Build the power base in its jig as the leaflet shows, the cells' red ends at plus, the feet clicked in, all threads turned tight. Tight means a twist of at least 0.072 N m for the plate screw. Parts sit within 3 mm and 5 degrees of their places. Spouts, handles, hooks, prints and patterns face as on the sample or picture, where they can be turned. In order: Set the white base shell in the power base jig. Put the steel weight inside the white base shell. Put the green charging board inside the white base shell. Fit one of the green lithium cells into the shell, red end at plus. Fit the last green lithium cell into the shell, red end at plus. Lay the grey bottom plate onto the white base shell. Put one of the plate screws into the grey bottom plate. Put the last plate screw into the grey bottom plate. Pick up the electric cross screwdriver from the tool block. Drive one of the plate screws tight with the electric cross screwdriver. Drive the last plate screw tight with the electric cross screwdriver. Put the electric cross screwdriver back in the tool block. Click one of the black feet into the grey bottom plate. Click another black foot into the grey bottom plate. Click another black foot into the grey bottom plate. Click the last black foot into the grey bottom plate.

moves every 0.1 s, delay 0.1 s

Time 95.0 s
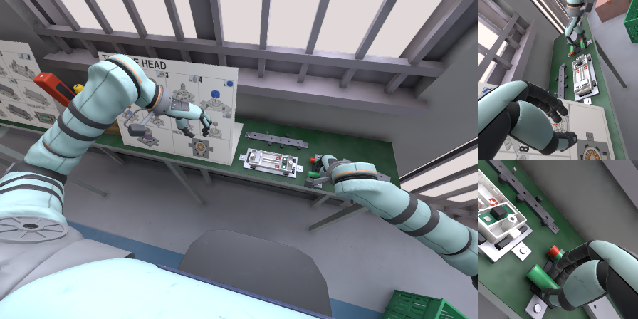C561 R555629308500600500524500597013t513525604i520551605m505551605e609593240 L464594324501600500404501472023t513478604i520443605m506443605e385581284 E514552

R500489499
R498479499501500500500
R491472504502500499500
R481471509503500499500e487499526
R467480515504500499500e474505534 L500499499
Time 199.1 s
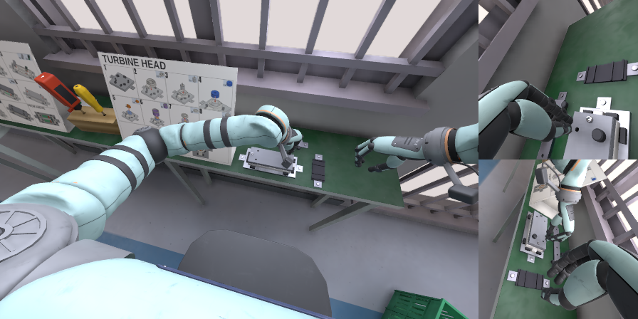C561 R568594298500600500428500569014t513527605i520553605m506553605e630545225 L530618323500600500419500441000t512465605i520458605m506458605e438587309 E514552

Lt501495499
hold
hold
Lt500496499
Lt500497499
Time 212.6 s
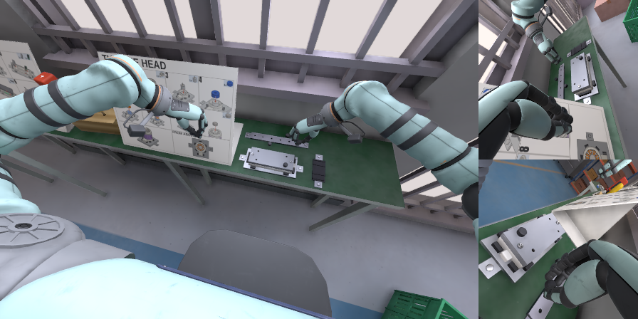C561 R538616329503600505402502518007t511529605i520547605m506550605e604573267 L464593323500600500404500472000t513465605i520458605m506457606e376556285 E514552

R476504478498512501500t502510497
R486509486499510501500
R494506493
R498501497500502501500t502508498
Rt502506498i499496499
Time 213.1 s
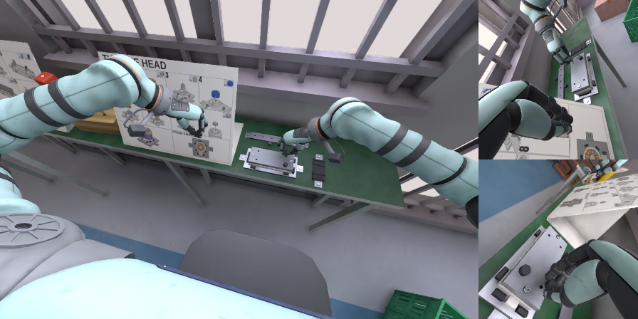C561 R531619322502600503405501532006t511530605i521547605m506550605e605576265 L464593323500600500404500472000t513465605i520458605m506458606e377556286 E514552

hold
hold
Rm500497499
hold
hold
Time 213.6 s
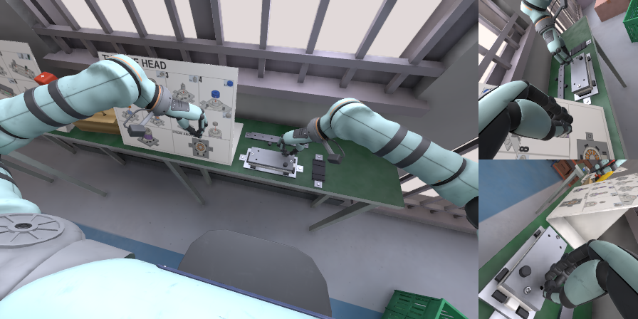C561 R531619322502600503405501532007t511529604i521547606m506550605e605576265 L464593323500600500404500472000t513465605i520458605m506458606e377556286 E514552

hold
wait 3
Rt503507499
hold
hold
hold
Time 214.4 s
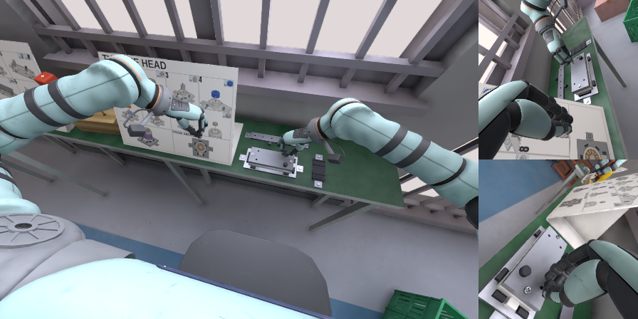C561 R531619322502600503405501532007t512529605i521547606m506550605e605576265 L464593323500600500404500472000t513465605i520458605m506457606e377556286 E514552

hold
hold
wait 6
R500501499
R500504498
R500505498
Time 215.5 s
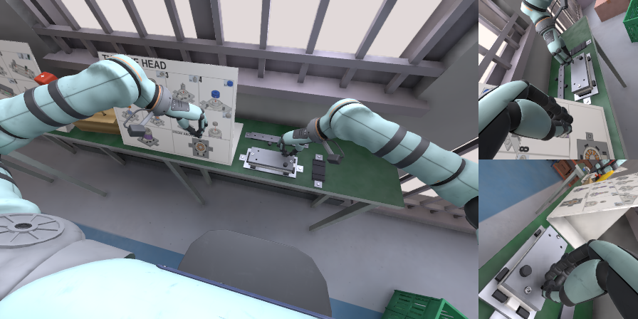C561 R531620322502600503405501532007t513529605i521547606m506550605e605577265 L464593323500600500404500472000t513465605i520458605m506458606e377556286 E514552

R500505498
hold
hold
R500499499
hold
hold
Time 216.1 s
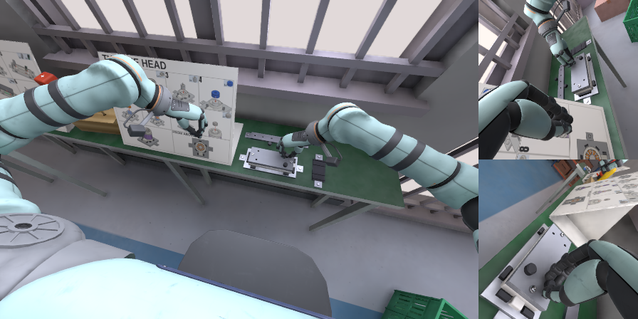C561 R530622322502600503405501532007t513529605i521547606m506550605e604578264 L464593323500600500404500472000t513465605i520458605m506457606e377556286 E514552

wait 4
Rt501508498
hold
hold
hold
Rt501507498
Rt500503499i499498499m500499499
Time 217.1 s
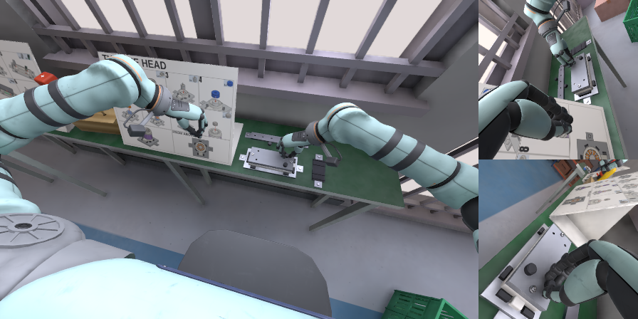C561 R530622322502600503405501532007t512529605i521547606m506550605e604578264 L464593323500600500404500472000t513465605i520458605m506458606e377556286 E514552

Rt500499500i500501500m500501500
hold
Rt500499500i500502500m500502500
Rt500498500i500502500m500502500
Rt500496500i500504500m500504500
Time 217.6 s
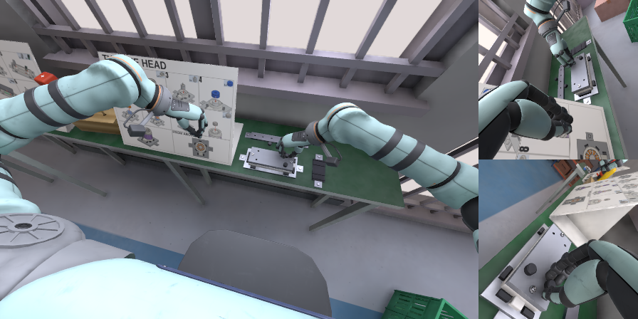C561 R530622322502600503405501532011t512527605i521549606m506552605e604578264 L464593323500600500404500472000t513465605i520458605m506458606e377556286 E514552

Rt501494500i500508500m500506500
Rt501496499m500504500
Ri499504499
hold
hold
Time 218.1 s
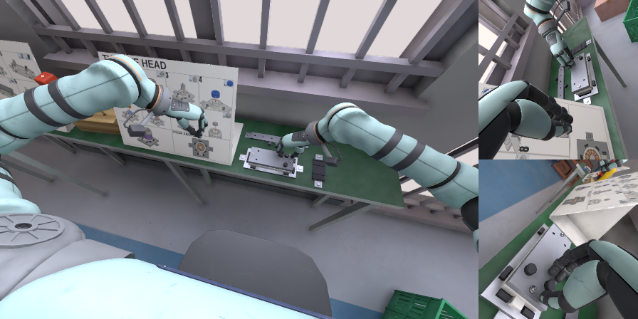C561 R530622322502600503405501532022t513522604i520556605m506557605e604578264 L464593323500600500404500472000t513465605i520458605m506458606e377556286 E514552

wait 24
R500497499
R499492500
R497487501499500500500
R492490504498500501500
R488496507498500502500
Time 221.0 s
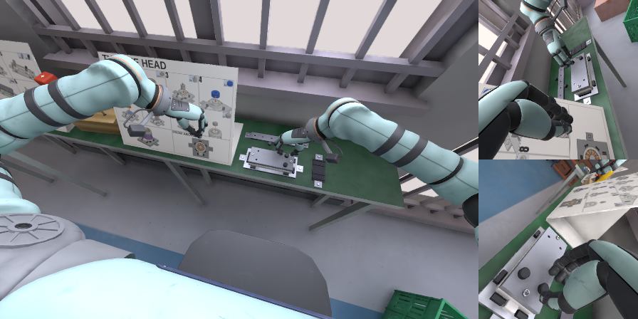C561 R529618323501600501405501532022t513522604i520556605m506557605e603576267 L464593323500600500404500472000t513465605i520458605m506457606e377556286 E514552

R491500505
R497501501
R500503499
R501504498
R501506498
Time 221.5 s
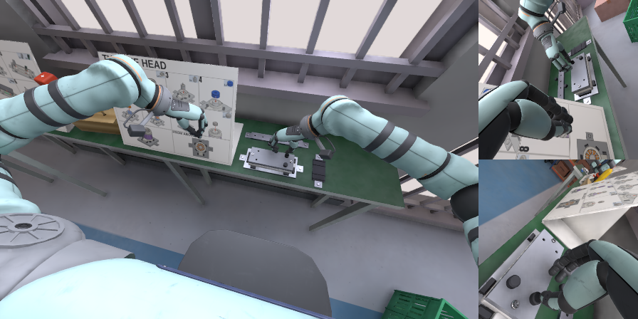C561 R526620325500600501405500532022t512522604i520556605m506557605e601577268 L464593323500600500404500472000t513465605i520458605m506458606e377556286 E514552

R501509499t500500501
R501511499t501500501
R501513499
R501514500
R501513500499500501500t502501501
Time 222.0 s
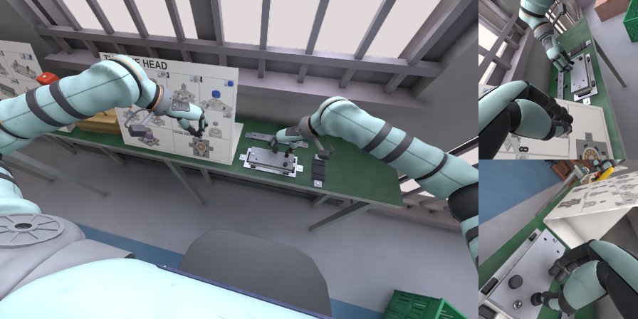C561 R526620326501600501405501532022t512522604i520556605m506557605e601577270 L465594324500600501404500472000t513465605i520458605m506458606e377557287 E514552

R501506500
R501499500t502501501
R500494500
R500490499 L500497498500500500500
L500497497
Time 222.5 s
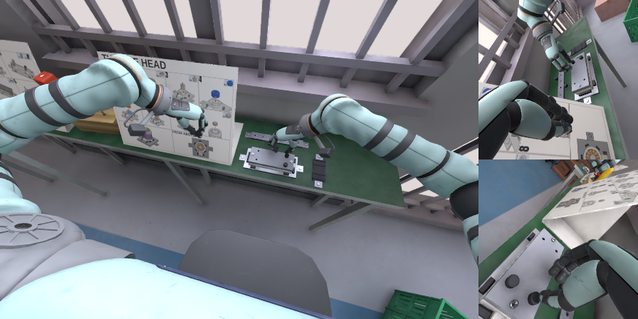C561 R526618325501600499405501532021t514523605i520556605m506557605e601576269 L464593323500600500404500472000t513465605i520458605m506457606e376556285 E514552

R500495497t499500499
hold
hold
hold
hold
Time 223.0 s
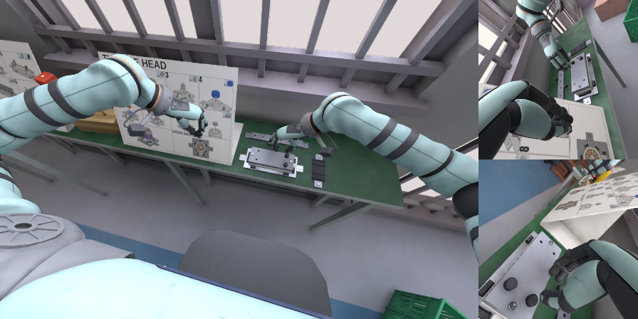C561 R526617325500600500405500532021t513523604i520556605m506557605e601576269 L464593323500600500404500472000t513465605i520458605m506457606e377556286 E514552

hold
hold
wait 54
R506499508501501500500
R513501519502503500500
R518503528504505499500
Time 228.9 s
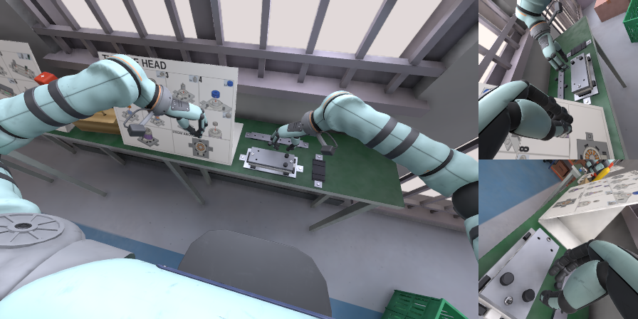C561 R529618329500600501406500534021t513523604i520556605m506557605e601576270 L464593323500600500404500472000t513465605i520458605m506458606e377556286 E514552

R520504534504506499500
R517506533504506499500
R512509528504505499500
R509509522503504499500
R506508516503503499500
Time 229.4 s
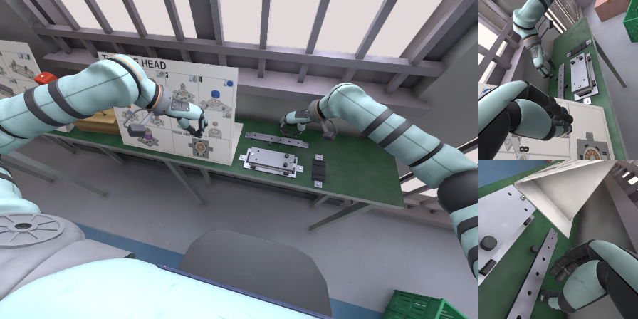C561 R536623346502600507410499543021t513523604i520556605m506557605e596577273 L464593323500600500404500472000t513465605i520458605m506458606e377556285 E514552

R503504509502502500500
R501501502501501500500
hold
hold
hold
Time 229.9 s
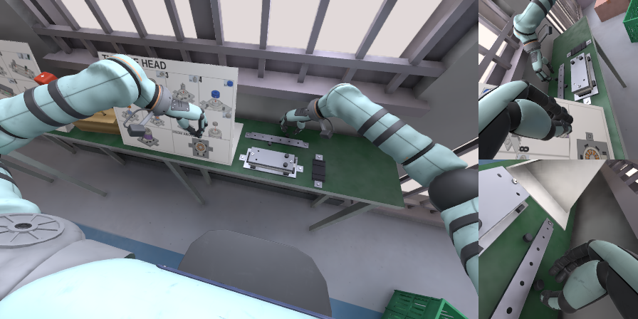C561 R537624349502600508410498545021t513523604i520556605m506557605e594577274 L464593323500600500404500472000t513465605i520458605m506457606e377556286 E514552

R501498499
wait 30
R498504498
R497509497
R498511498
R499510499
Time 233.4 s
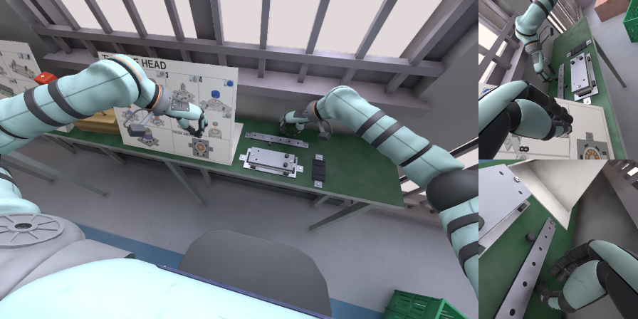C561 R536627348502600508411498545021t513523604i520556605m506557605e593579273 L464593323500600500404500472000t513465605i520458605m506458606e377556286 E514552

R500505499
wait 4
R501499499
hold
hold
hold
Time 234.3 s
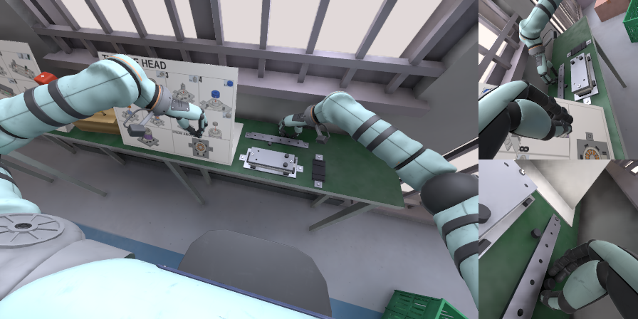C561 R536630348502600508410498545021t513523604i520556605m506557605e592580273 L464593323500600500404500472000t513465605i520458605m506458606e377556286 E514552

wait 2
Rt500503500i500498500m500496500
Rt500504500i500497500m500495500
Ri500497500m500495500
Rt500503500i500497500m500495500
Rt500503500i500497500m500495500
Rt500503500i500497500m500495500
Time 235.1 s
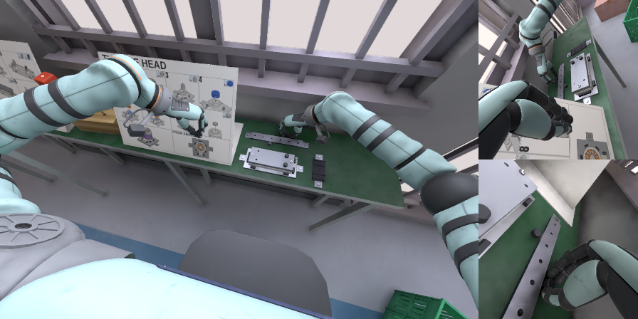C561 R536630348502600508410498545012t513527604i520552605m506550606e592580273 L464593323500600500404500472000t513465605i520458605m506458606e377556286 E514552

Rt500502500i500496500m499499499
Rt500499500m499500499
Ri500496500
Rt500503499i500501500m500498500
Rt500508498i500499499m500497499
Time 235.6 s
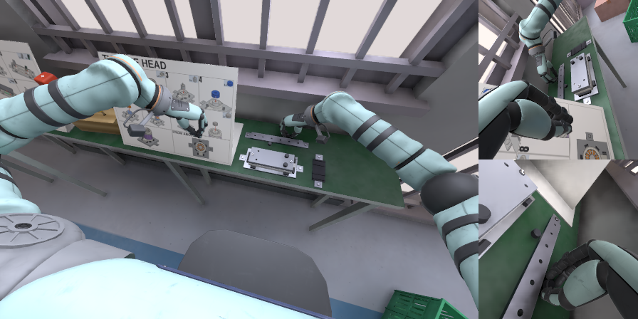C561 R536630348502600508410498545010t513526604i520549605m505549605e592580273 L464593323500600500404500472000t513465605i520458605m506457606e377556286 E514552

Rt500507498i500500499
Rt500505499i500498499
hold
Rm500497499
Ri499498500
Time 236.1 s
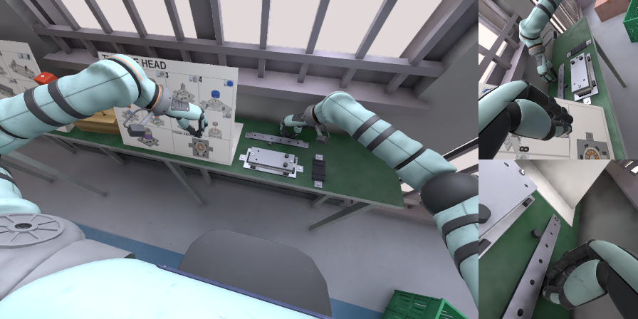C561 R536630348502600508410498545008t513528604i520550605m505548605e592580273 L464593323500600500404500472000t513465605i520458605m506458606e377556286 E514552

hold
hold
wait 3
Rt501505499
hold
Rt501506498
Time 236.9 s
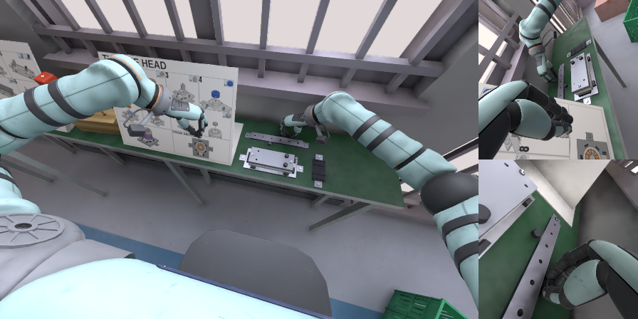C561 R536630348502600508410498545008t513528604i520550605m505548605e592580273 L464593323500600500404500472000t513465605i520458605m506458606e377556286 E514552

hold
Ri500497499
hold
hold
hold
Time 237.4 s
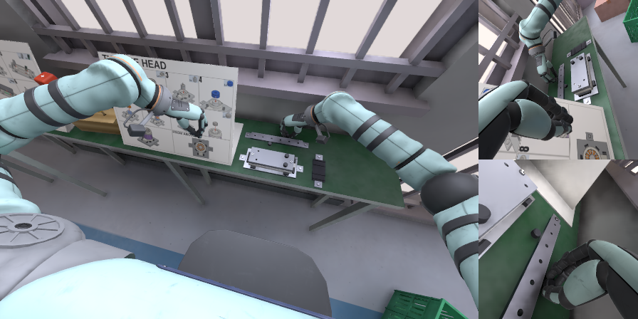C561 R536630348502600508410498545007t513529604i520549605m505548605e592580273 L464593323500600500404500472000t513465605i520458605m506458606e377556286 E514552

Rm500497499
hold
Ri499497499
Rt500506498
hold
Rt500507498m500496498
hold
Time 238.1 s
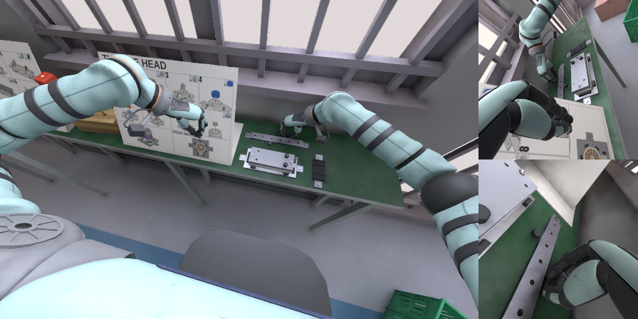C561 R536630348502600508410498545007t513529604i520549605m505548605e592580273 L464593323500600500404500472000t513465605i520458605m506457606e377556286 E514552

R500493497
R499483495500499500500
R496472488500496500500
R492464477499493500500
R484461470499492501500
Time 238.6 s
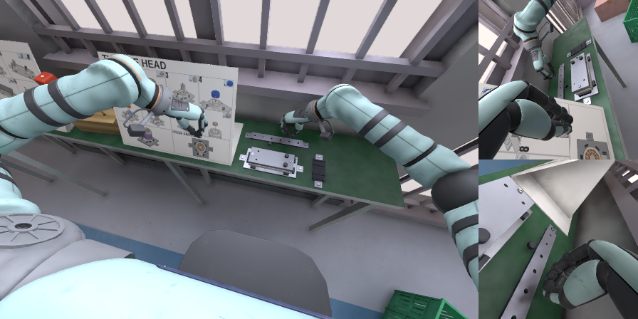C561 R534619343502600508408499540007t513529604i520549605m506548605e597576272 L464593323500600500404500472000t513465605i520458605m506458606e377556285 E514552

R473461469499491501500
R464471468498489500500
R457487467498488500500
R457503468498489500500
R463517472498490500500
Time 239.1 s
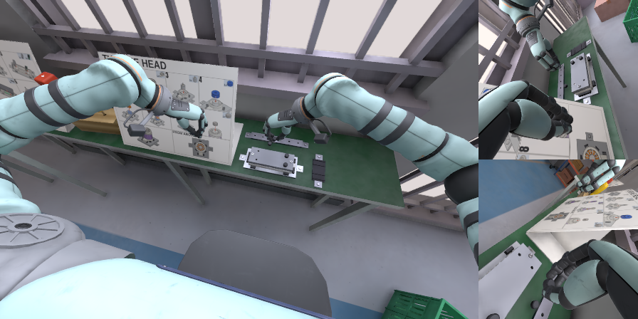C561 R515609326501600506402499521007t513529604i520549605m506548605e595572276 L465593323500600500404500472000t513465605i520458605m506458606e377556286 E514552

R474524479499492501500
R485522487499494501500
R493514493499496500500
hold
hold
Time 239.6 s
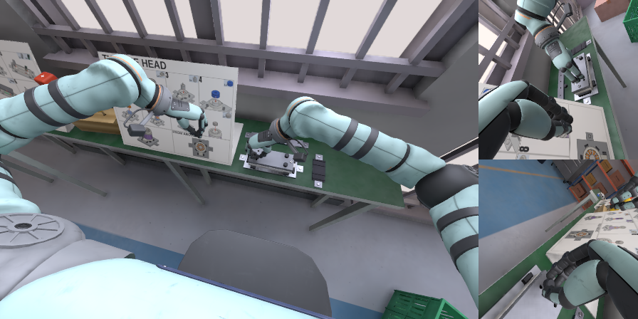C561 R506619320500600504401500511007t513529604i520549605m506548605e589578276 L465593323500600500404500472000t513465605i520458605m506458606e377556286 E514552

R501499499
hold
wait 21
R500501499
R499504500
R499505500
